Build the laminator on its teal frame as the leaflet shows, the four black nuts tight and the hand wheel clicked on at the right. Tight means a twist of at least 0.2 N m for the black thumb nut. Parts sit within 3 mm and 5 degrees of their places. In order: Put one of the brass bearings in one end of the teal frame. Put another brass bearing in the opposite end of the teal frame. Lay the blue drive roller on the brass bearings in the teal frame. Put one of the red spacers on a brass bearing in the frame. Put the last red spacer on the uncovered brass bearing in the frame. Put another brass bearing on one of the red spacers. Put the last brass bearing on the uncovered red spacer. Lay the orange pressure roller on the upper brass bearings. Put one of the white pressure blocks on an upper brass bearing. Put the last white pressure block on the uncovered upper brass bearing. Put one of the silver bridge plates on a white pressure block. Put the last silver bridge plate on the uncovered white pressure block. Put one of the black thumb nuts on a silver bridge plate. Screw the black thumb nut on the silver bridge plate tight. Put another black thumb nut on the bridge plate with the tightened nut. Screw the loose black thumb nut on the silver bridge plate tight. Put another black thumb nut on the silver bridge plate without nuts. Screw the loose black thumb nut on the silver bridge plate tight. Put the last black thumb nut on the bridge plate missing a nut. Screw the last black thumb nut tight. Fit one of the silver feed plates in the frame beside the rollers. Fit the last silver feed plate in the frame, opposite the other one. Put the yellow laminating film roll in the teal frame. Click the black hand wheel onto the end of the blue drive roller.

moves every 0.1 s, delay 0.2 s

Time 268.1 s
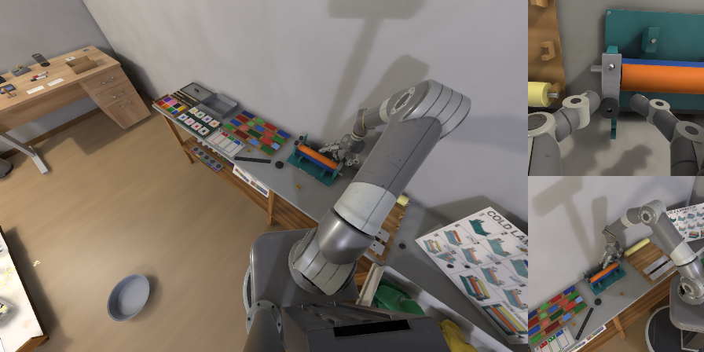C557 R615691397500600501423500564034t500470676i530624657m500527678r470623659e589558326

R511500520
R494501523
R485500516m500496499
R489499507
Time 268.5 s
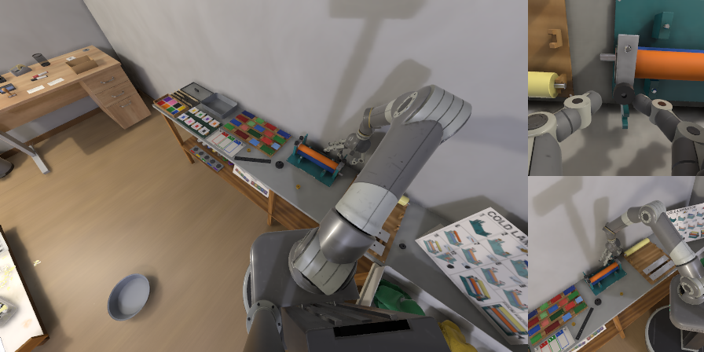C557 R618692403500600500423500564035t500470676i530624657m500528678r470623659e590563329

hold
Rt500502499
hold
R494500495t500503499
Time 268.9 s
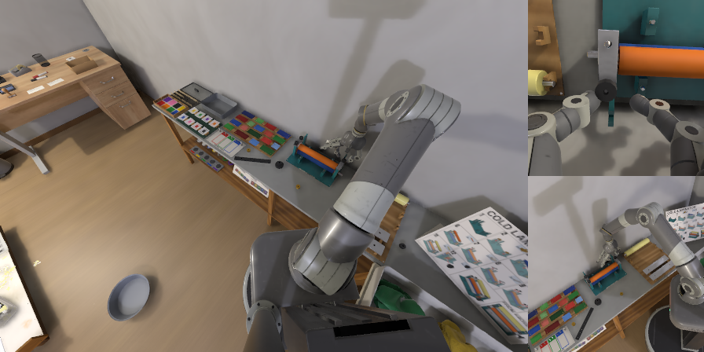C557 R616692405500600500423500564035t500469677i530624657m500527678r470623659e588563330

R487500485
R491500478t500504498
R505499477t500506498
R519499489t500504499
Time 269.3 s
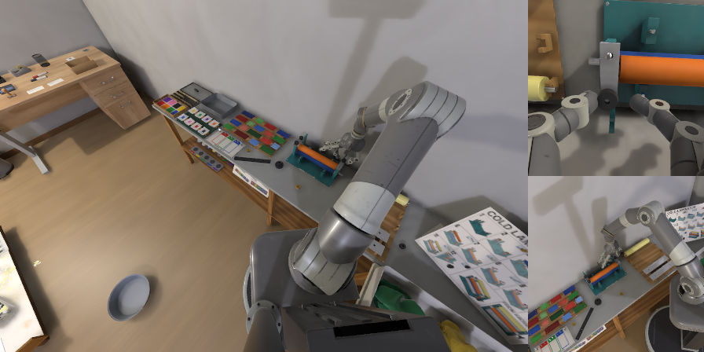C557 R613692399500600500423500564035t500468676i530624657m500527678r470623659e588559328

R523501507t500500501
R512501520t500499501m500499500
R494501522m500494499
R480500510
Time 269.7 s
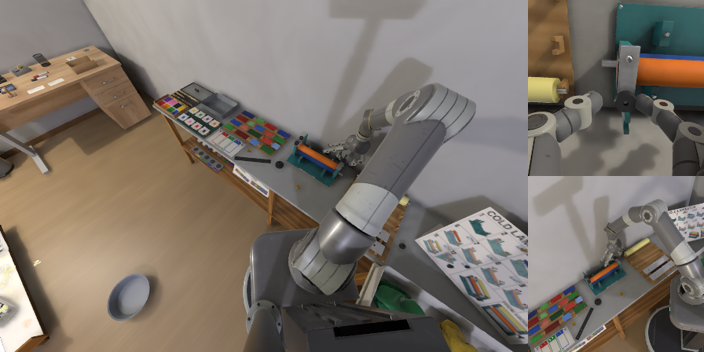C557 R620692400500600500423500564036t500471676i530624657m500530679r470623659e591562327

R477499492m500499500
R489499480
R506500478
R520500490t500503499
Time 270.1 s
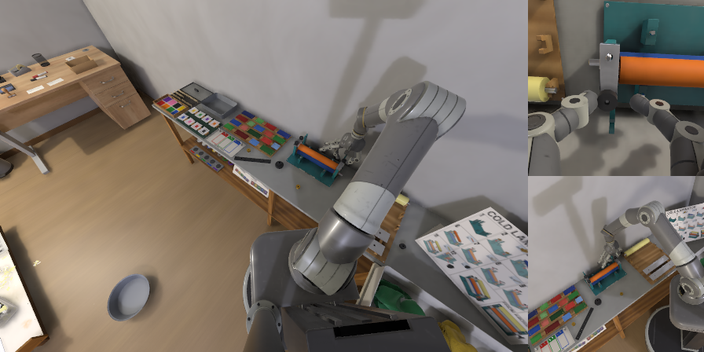C557 R613692399500600500423500564036t500468677i530624657m500528678r470623659e588559328

R522501507
R511500520
R493500522m500493498
R480500510
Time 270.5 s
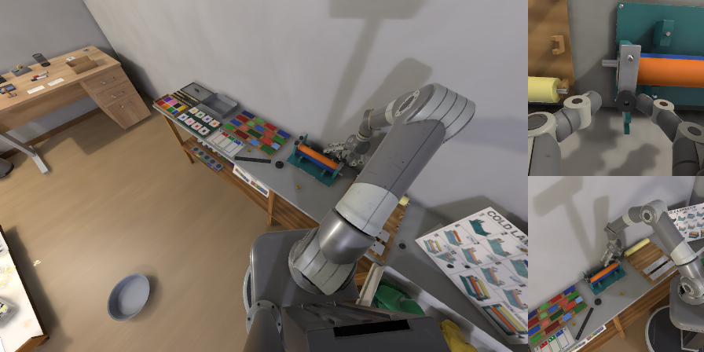C557 R620692400500600500423500564037t500471676i530624657m500531679r470623659e591562328

R478499492m500499500
R488499485t500501500
R503500492t500504499
R512500500500490501500
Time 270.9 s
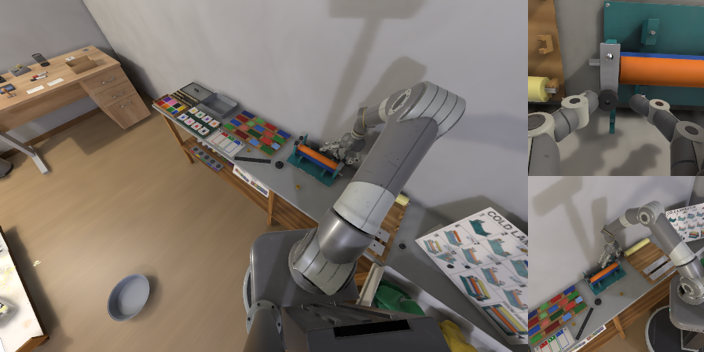C557 R613692400500600500423500564036t500468676i530624657m500527678r470623659e587560328

R509501501499473502500
R503500500499462502500
R500500500499459503500t500500501
R500500500499458503500t500500501e517511493
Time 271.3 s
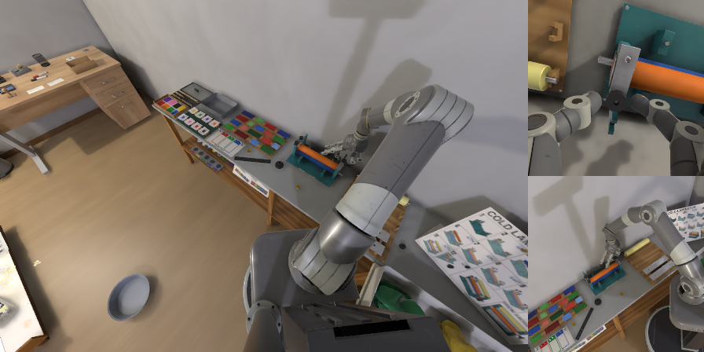C557 R616692400498600499406499533034t500471676i530624657m500527678r470623659e592562326

R501501500500458503500
R501500500501459504500
R500500501501459504500
R501501499501468503500t500500499
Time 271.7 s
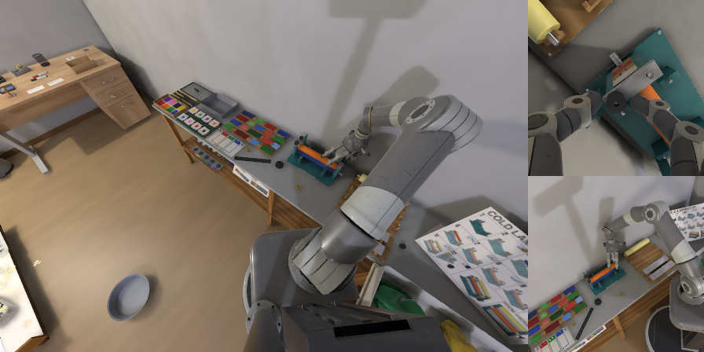C557 R616691400494600497405494469035t500470676i530624657m500529679r470623659e599567324

R500500500500485502500
R500500500
hold
hold
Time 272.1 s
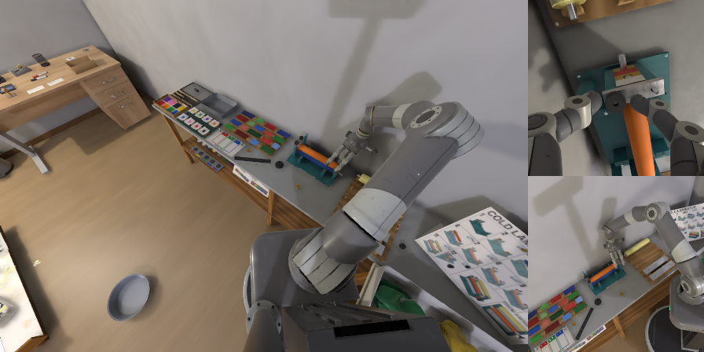C557 R617691400493600495419491443034t500471676i530624657m500528678r470623659e602569323

Rt500508500m500494500r500502498
Rt500510501
Rt500504501m500494500
Rt500499500m500494500
Rt500506498m500492498r500502498
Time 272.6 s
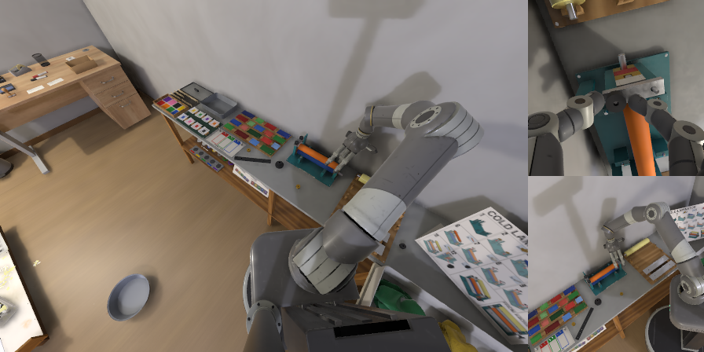C557 R617691400493600495418491443024t500476676i530624657m500523678r470622659e602569323

Rt500517494i500495504m500478491r500499501
Rt500526489i500493506m500466483r500495504
Rt500525489i500492506m500466483r500492506
R500500500500504500500t500524490i500492506r500491506
R499500500500511500500t500519493i500492506m500474488r500492506
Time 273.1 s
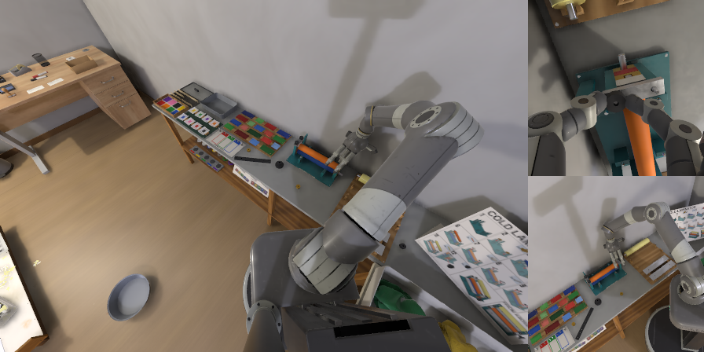C557 R617691400493600495418491443019t500478676i530619661m500520678r470618663e602569323

R499500500500516499500t500513496i500492505m500482493r500492505
R499500500500518499500t500511497i500492505m500485495r500492505
R500500500500518500500i500492505r500493504
R500500500501517500500t500511496i500492505r500493504
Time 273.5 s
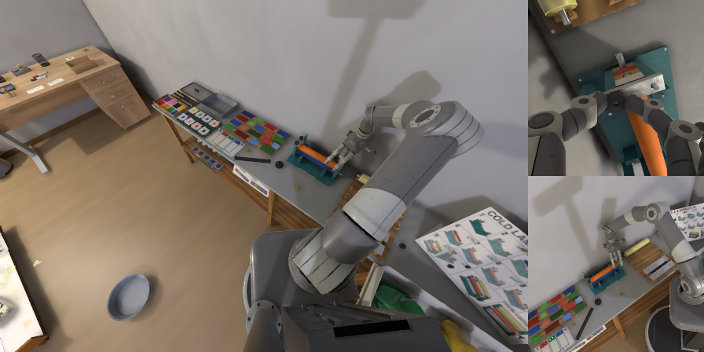C557 R617691400492600496409492459020t500478676i530609668m500521678r470607670e601568323

R500500500501517500500i500492504m500486494r500494503
R500500500500518500500t500511496i500491504m500484494
R500500500500518500500m500485494r500497501
R500500500500517500500t500511496m500484494r500497501
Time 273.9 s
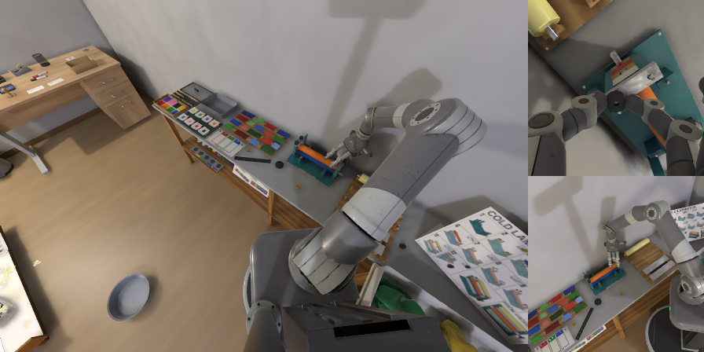C557 R617691400492600499402492485020t500478676i530599674m500521678r470599674e600566323

R500500500500517500500t500512495m500482493r500497501
R500500500500518500500t500513495m500481493
R500500500500517500500m500480492
R500499499500517500500t500514495m500479492
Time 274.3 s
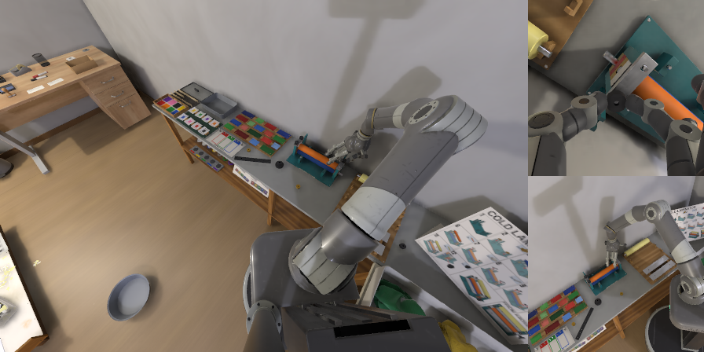C557 R617692400492600501401492512019t500479676i530595676m500521678r470596676e598564323

R500499500500518500500m500478491r500499500
R500500500500517500500t500515495m500477491
R499500500500517500500
R499499500500517500500t500515494
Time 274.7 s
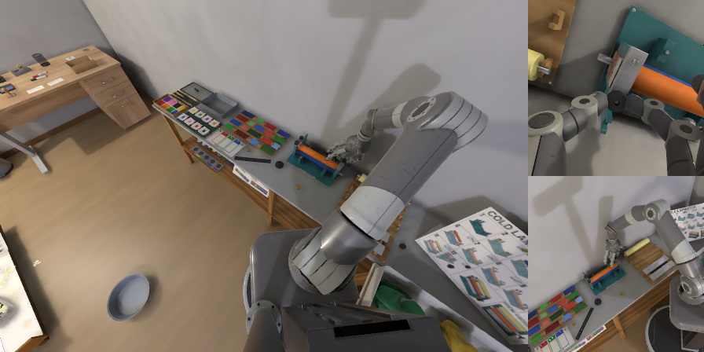C557 R617692400492600503408492538018t500479675i530595676m500520678r470594676e596563323

R500499500500518500500t500516494m500475490
R500500500500518500500t500517493m500474489
R500500500500517500500t500519492m500472487
R500500499500517500500t500520492m500471487
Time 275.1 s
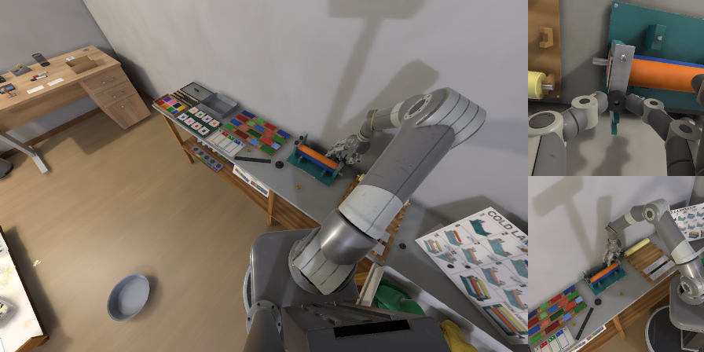C557 R617692400494600505421492561018t500479676i530595676m500520678r470594676e594561324

R499499499500518500500t500519492
R499499500500518500500
R500500500500513500500
R500499500500506500500
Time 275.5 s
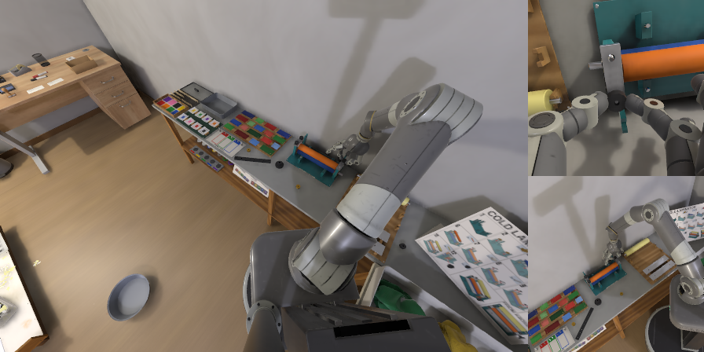C557 R617692400495600507440492580018t500479676i530595676m500520678r470594676e590559325

hold
hold
hold
Rt500518493m500472488
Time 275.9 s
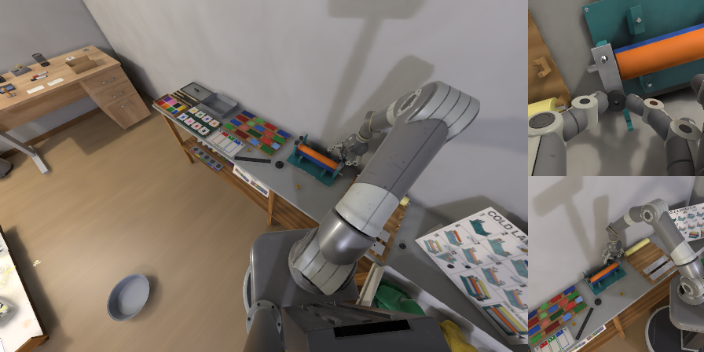C557 R617692400496600507447492584018t500479676i530595676m500520678r470594676e590559325

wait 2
Rt500509497m500485495
Rt500500499m500499500
Rt500499500m500501500
Rt500498500m500502500
Rt500497500m500503500
Rt500495500i500509496m500504500r500509496
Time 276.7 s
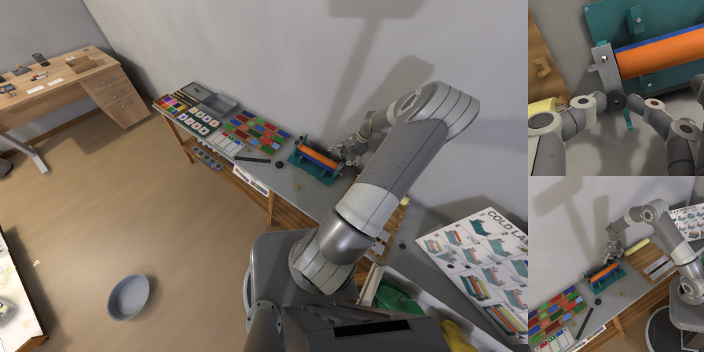C557 R617691400496600507447492584023t500477676i530595676m500523678r470594676e590559325

Rt500495500i500516492r500516492
Rt500497500i500517490r500517491
Ri500516489r500516489
Ri500514490r500515489
Rr500511491
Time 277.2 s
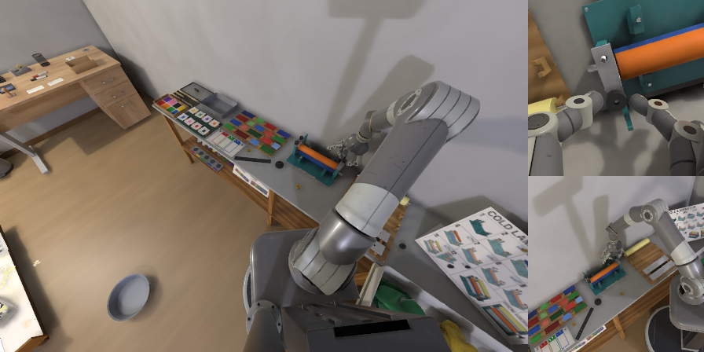C557 R617691400496600507447492584031t500472676i530611667m500526678r470611668e590559325

Ri500506495r500507495
hold
Ri500502498
hold
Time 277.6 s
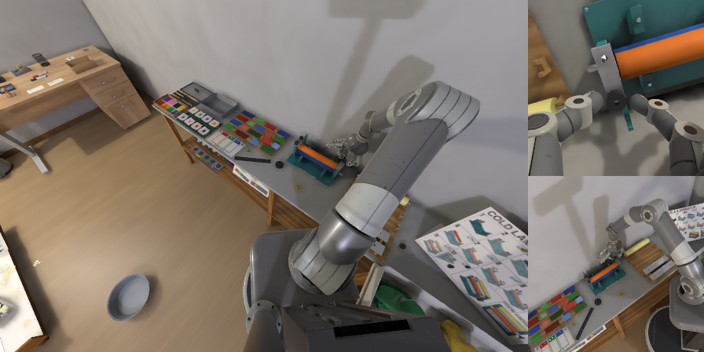C557 R617691400496600507447492584031t500472676i530623658m500526678r470624658e590559325

R500499500500491500500t500498500m500501500
R500499500499474499500
R500500500499462499500
R500500501499458499500
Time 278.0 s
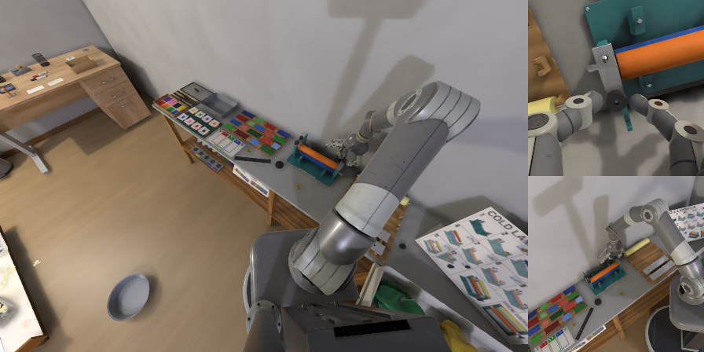C557 R617691400495600507438492578032t500471676i530624657m500527678r470624657e592559325

R500500501499458499500
R500500501500459500500
R500500501500459500500
R501500500499458500500
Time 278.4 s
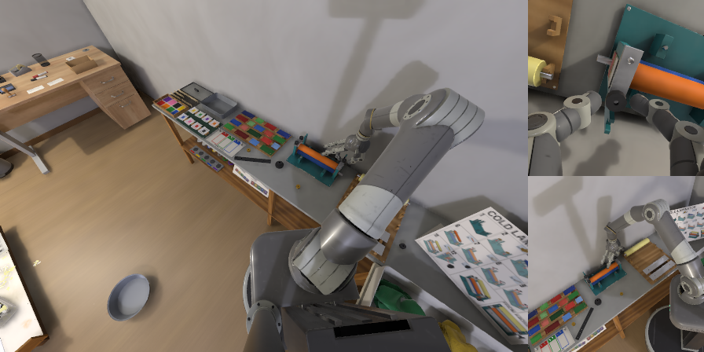C557 R617691400494600502403494525034t500470676i530624657m500527679r470624657e596563323

R500500501499458501500
R500500501500459502500
R500500500500469502500
R500500500500486501500
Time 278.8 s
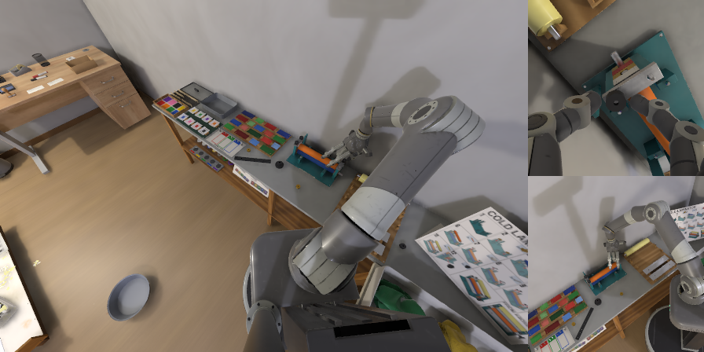C557 R617691400494600497408493461034t500470676i530624657m500527679r470624657e600567323

R499500500500497500500
hold
R500500500
hold
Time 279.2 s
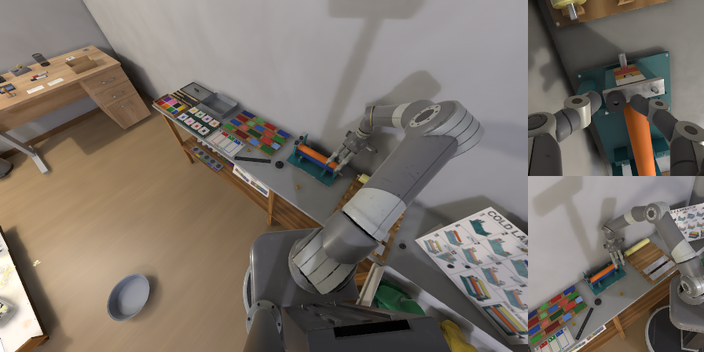C557 R617691400493600495418492443034t500470676i530624657m500527679r470624657e601568323

hold
R500501500
hold
hold
hold
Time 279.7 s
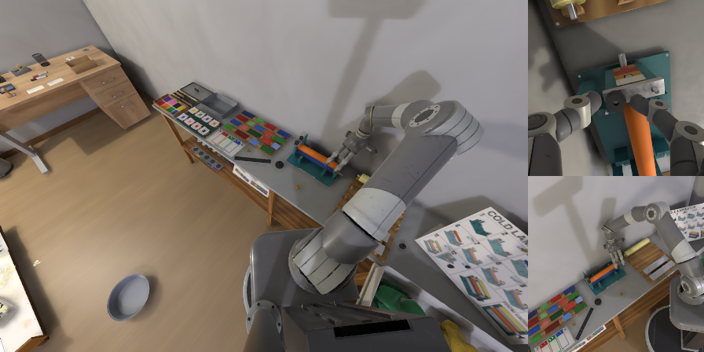C557 R617691400493600495418492443034t500470676i530624657m500527678r470624657e601568323

Rt500509500m500494500
Rt500511500
Rt500505500m500494500
Rt500502500m500494500
Rt500505498m500493498
Rt500514495i500495505m500481492r500496504
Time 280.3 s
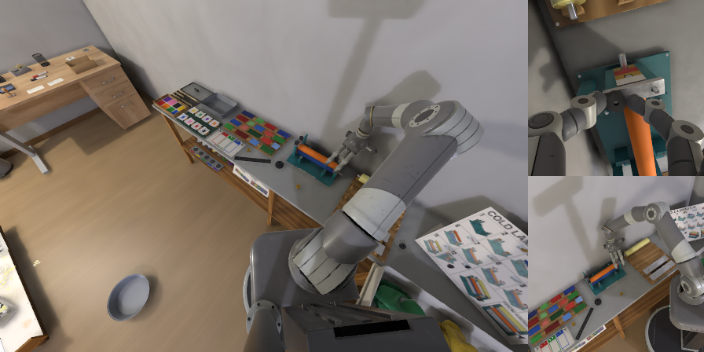C557 R617691400493600495418492443022t500477676i530624657m500522679r470624657e601568323

Rt500521491i500493506m500471486r500493506
Rt500521491i500493506m500471486r500493506
R500500500500504500500i500492506r500492506
R500500500500511500500i500492506r500492506
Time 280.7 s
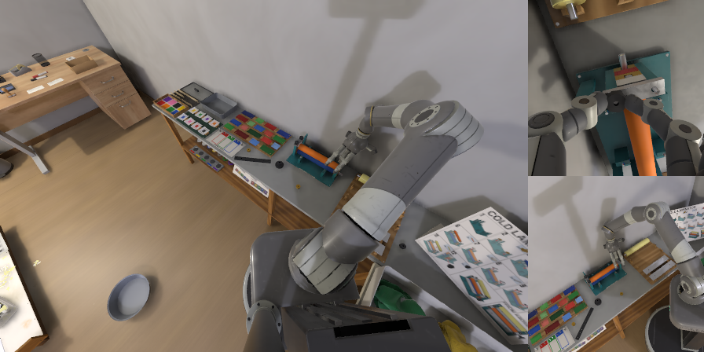C557 R617692400493600495418492443018t500479675i530618662m500520678r470619662e601568323

R500500500500516500500t500521492i500492506m500471487r500492506
R500500500500517500500i500492505m500470486r500492505
R500500500500518500500i500492505r500493504e501498498
R500500500500518500500
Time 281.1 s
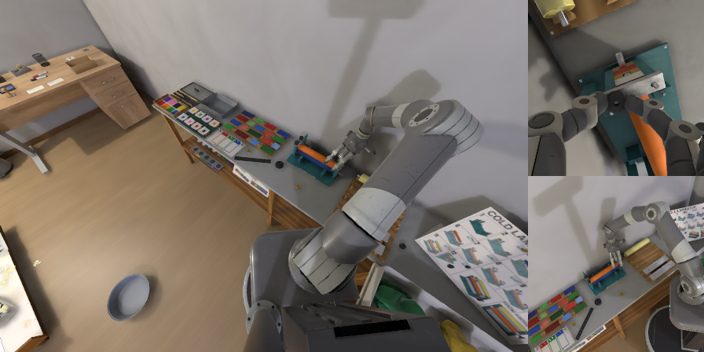C557 R617692400492600497408492461018t500479676i530609669m500520678r470609669e600567323

R500500500500515500500t500520492i500494503m500471487r500494503
R500500500500511500500r500494503
R500500500500508500500i500496502r500494503
R500500500500507500500t500519492i500496502m500472487r500495502
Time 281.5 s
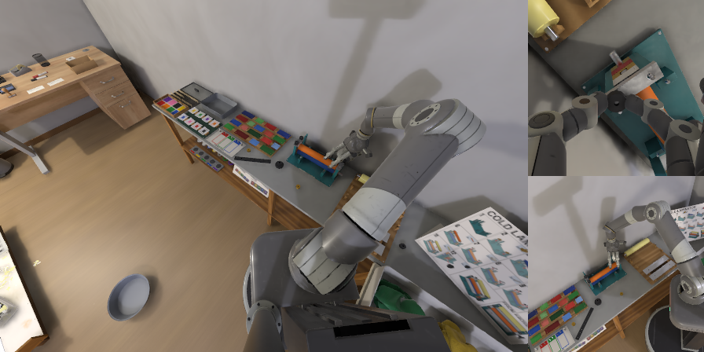C557 R617692400492600499402492482018t500479676i530601674m500520678r470601673e600567323

R500500500500507500500i500496502r500495502
R500500500500507500500
R500500500500509500500
R500500500500514500500
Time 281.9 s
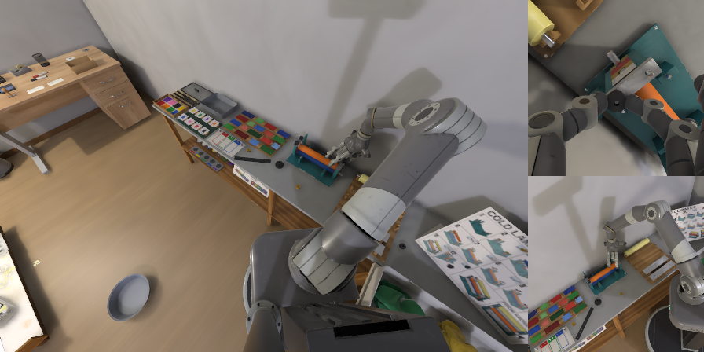C557 R617692400492600499401492491018t500479676i530597676m500520678r470595676e600566323

R500500500500515500500
R500500499500511500500
R500500500500508500500
R499500500500507500500t500520492i500498500m500470487
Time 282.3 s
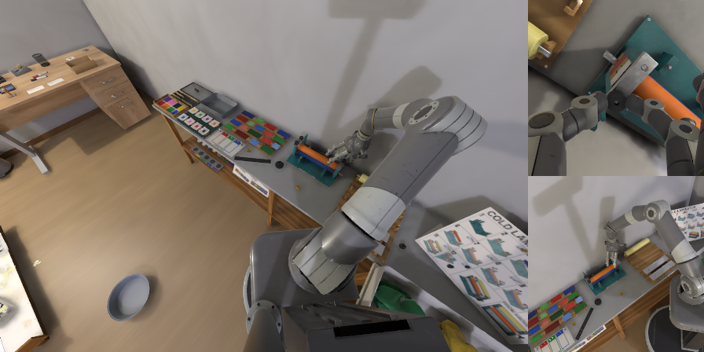C557 R617692400492600501401491508018t500479676i530597676m500521678r470595676e599565323

R499500500500507500500
R500500500500507500500
R500500500500507500500
R500500500500507500500
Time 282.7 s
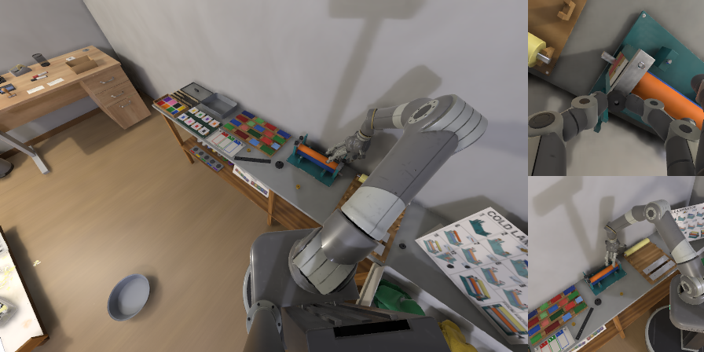C557 R617692400492600502402492517018t500479676i530594676m500521678r470595676e598564323

R500500500500507500500
R500500500500507500500
R500500500500507500500
R500500500500507500500
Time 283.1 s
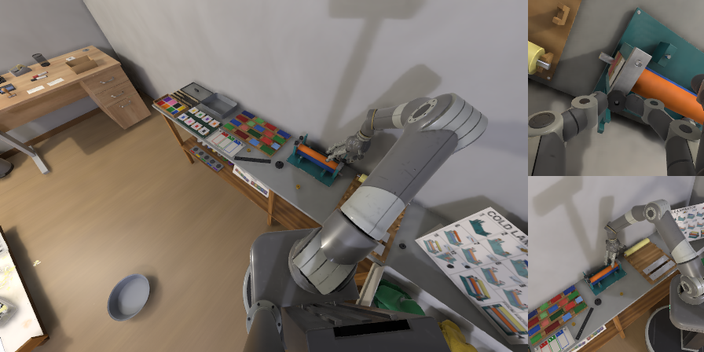C557 R617692400492600503404492526018t500479676i530594676m500521678r470595676e598564323

R499500500500508500500
R499500500500508500500t500519492m500471487
R500500500500507500500
R500500500500507500500
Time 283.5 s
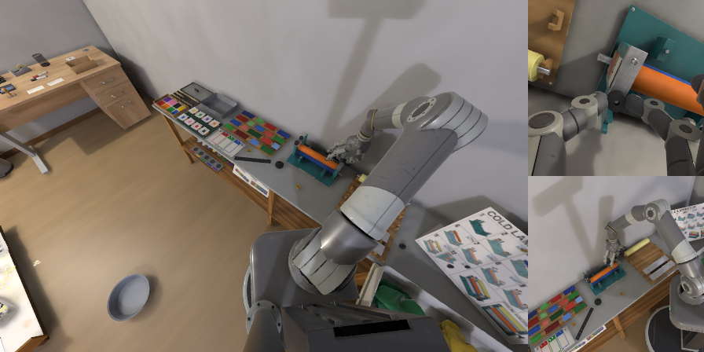C557 R617692400492600503407492535019t500479676i530594676m500521678r470595676e597563323

R500500500500507500500
R500500500500507500500
R500500500500498500500
hold
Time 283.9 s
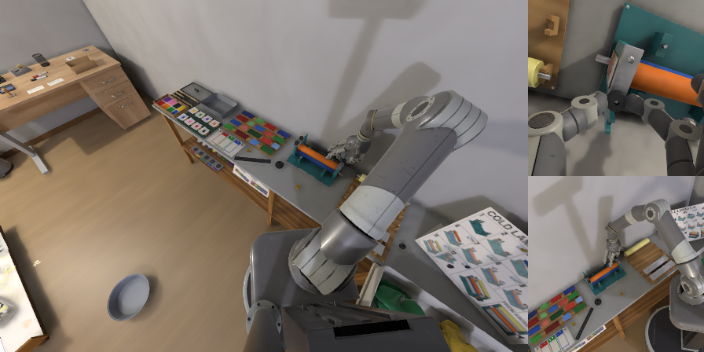C557 R617692400493600504410492542019t500479676i530594676m500521678r470595676e596562323

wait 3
Rt500511496m500483494
Rt500501500m500498500
Rt500499500m500501500
Rt500497500m500502500
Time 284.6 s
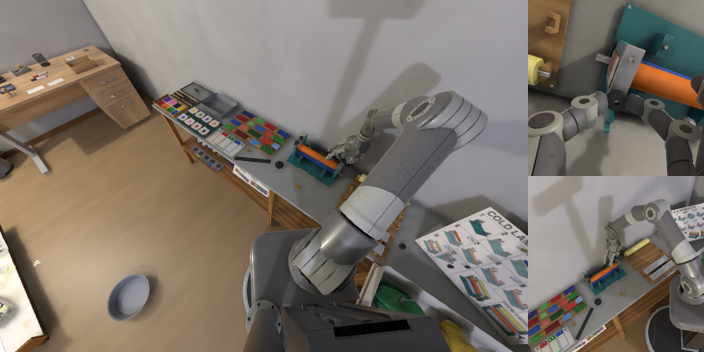C557 R617692400493600504408492538020t500479676i530594676m500521678r470595676e596563323

Rt500497499m500503499
Rt500496500m500503500
Ri500502499r500502499
Ri500513493m500501500r500513493
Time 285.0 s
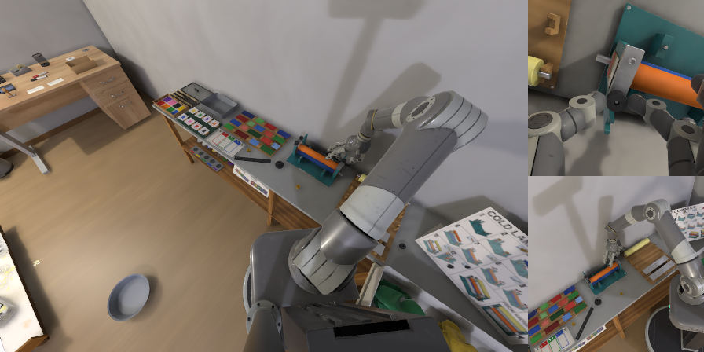C557 R617692400492600504408492539026t500475676i530594676m500525678r470595676e596563323

Rt500498500i500517491r500517491
Ri500521487r500516490
Ri500516489r500515490
Ri500511492r500513490
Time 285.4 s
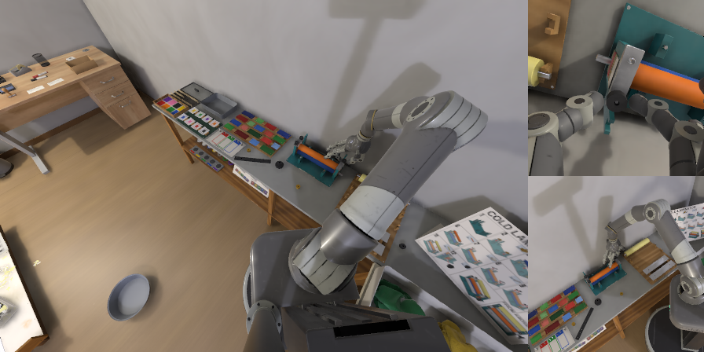C557 R617692400493600504408492539030t500473676i530608669m500526678r470609669e596563323

Ri500507495r500509493
R500497500t500496500i500504497m500504500
R500490500r500504496
R501484496500502500500t500497500m500503500r500502498
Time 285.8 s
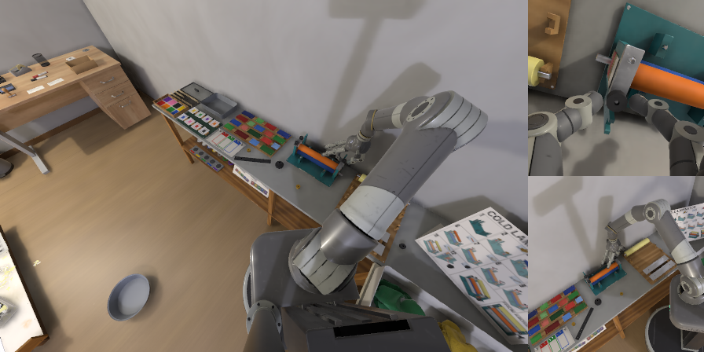C557 R617692400493600504408492539031t500472676i530624658m500526678r470622660e596562323

R505480489499505500500r500502498
R511483479499510500500i500501499r500503497
R517492466499517500500
R522501456498522500500
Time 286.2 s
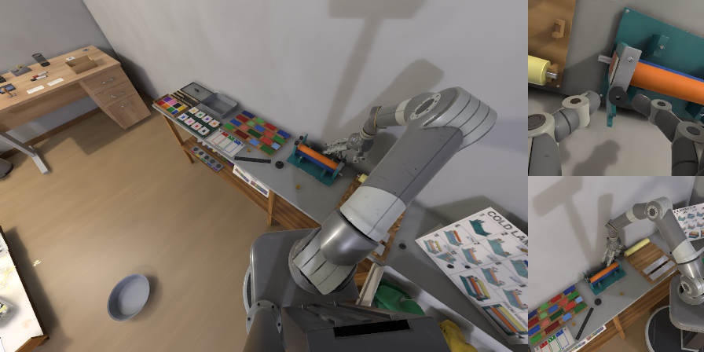C557 R618685397493600504411492544038t500468676i530624658m500530678r470622659e595556318

R524506453497524500500
R524507452497524500500
R524507451498524500500
R524507451498524500500
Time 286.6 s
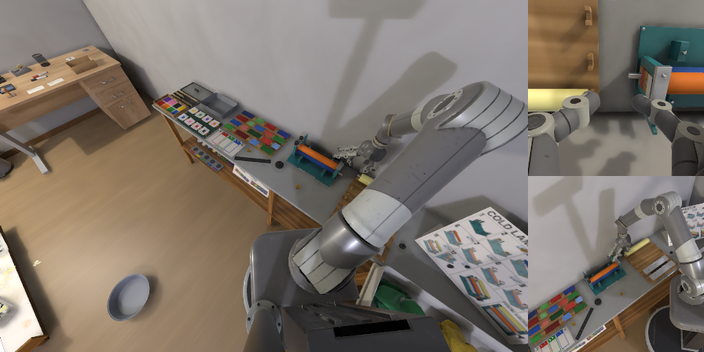C557 R628685377494600503430494572038t500468676i530624658m500530678r470622659e595550310

R524508452498524500500
R525508452498524500500
R525507452498523500500
R524507451498523499500
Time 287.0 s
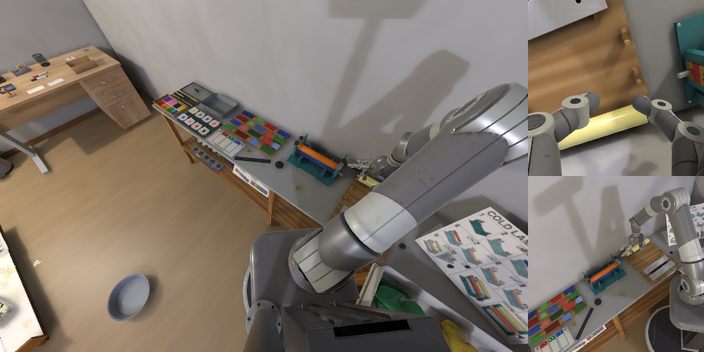C557 R638689355496600503462496592038t500468676i530624658m500530678r470622659e597547302

R524508452498524499500
R524508452499524499500
R524508451499524499500
R524507451498524500500
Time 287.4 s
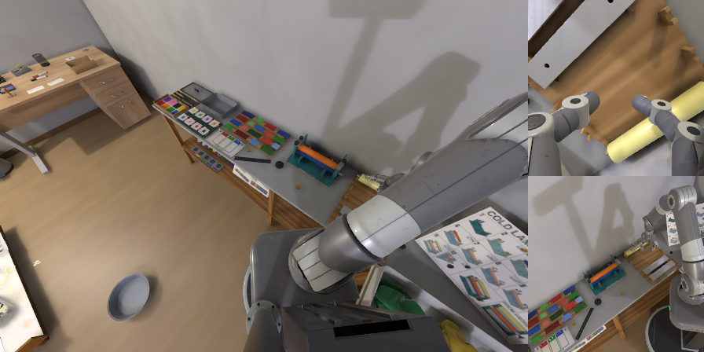C557 R649692334497600502498498600038t500468676i530624658m500530678r470622659e600547295

R524507452498524500500
R524508453499523499500
R524508452499523498500
R522508456499522499500
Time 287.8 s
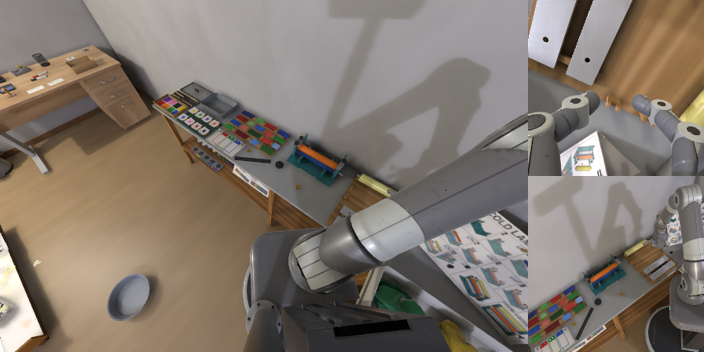C557 R660696312498600501535500594038t500468676i530624658m500530678r470622659e605549289

R518510464499518499500
R513512474499513499500
R506514486500507499500
R502512495
